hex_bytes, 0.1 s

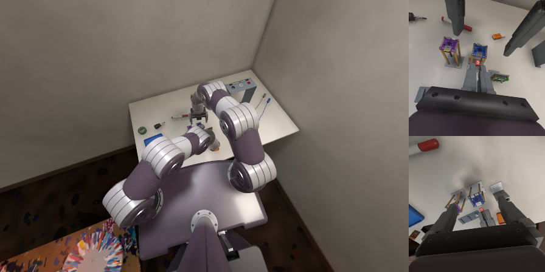R -39 813 519, 0 100 -3, 99 0 14, 94. L -18 854 466, -31 61 73, 92 0 38, 10. Camera 939, 0 90 44, 100 0 0

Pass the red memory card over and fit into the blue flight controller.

80080080080080080000081480381081F80C829ECC
